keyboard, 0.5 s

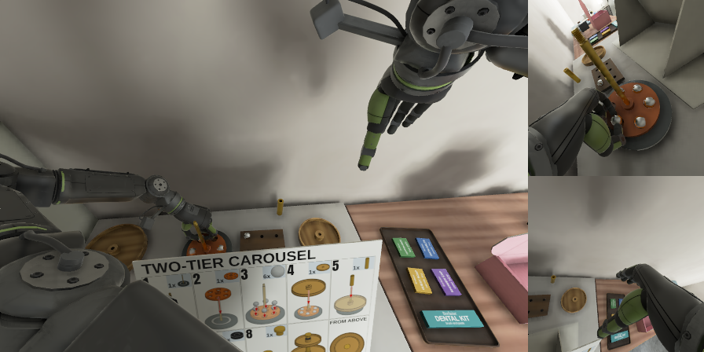R 176 198 282, 0 100 0, 48 0 88, 96, tips 15 -12 123, 21 106 124, 4 106 125, -13 107 122, -28 104 102. L -198 614 332, 0 98 -18, -100 0 -1, 8, tips 18 -31 107, 18 -62 108, 6 -45 63, -10 -43 56, -22 -42 51. Base. Camera 641, 0 70 71, 100 0 0

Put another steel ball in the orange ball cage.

L> d3 r21 z14 thumb -1 12 2 index -1 -14 2 middle 0 1 7 ring 0 2 3 little 0 1 3
